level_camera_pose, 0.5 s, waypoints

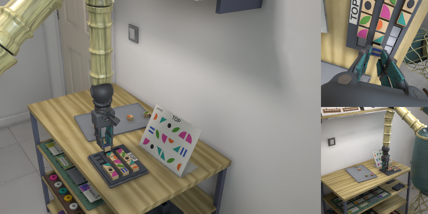R -197 755 1082, 0 100 0, -82 0 -57, 25. Base. Camera 825, 2 47 88, 100 -4 0
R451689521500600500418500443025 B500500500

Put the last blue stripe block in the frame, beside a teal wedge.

R451693521500600500418500443015
